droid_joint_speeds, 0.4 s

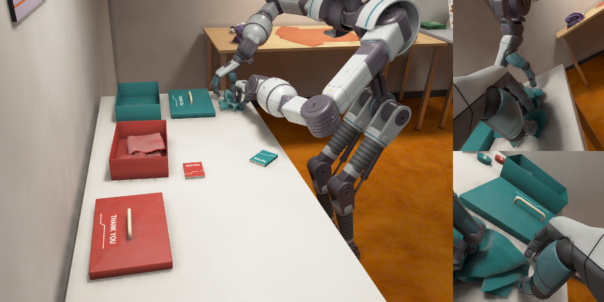R joints 65 87 -71 133 28 -56 78, 518 -402 40, -1 -1 -100, 98 -19 -1, 43, tips 21 26 153, 30 89 155, 6 90 154. L joints 81 25 -90 113 41 -29 17, 490 -258 36, 7 -40 -91, -14 90 -41, 18, tips 21 -39 153, 30 -77 154, 6 -78 154. Torso joints 464. Base. Camera 1206 1530 789, -30 -83 -47, -94 33 2

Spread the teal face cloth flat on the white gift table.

[-0.01, -0.01, -0.01, -0.01, -0.02, 0.00, 0.01, 0.66, 0.001, 0.005, 0.000, 0.000, -0.008, 0.000, 0.000, -0.005, 0.000, -0.01, 0.00, 0.00, -0.01, 0.00, 0.01, 0.00, 0.85, 0.000, 0.000, 0.000, 0.000, 0.000, 0.000, 0.000, 0.003, 0.001, 0.000, 0.000, 0.000, 0.000]
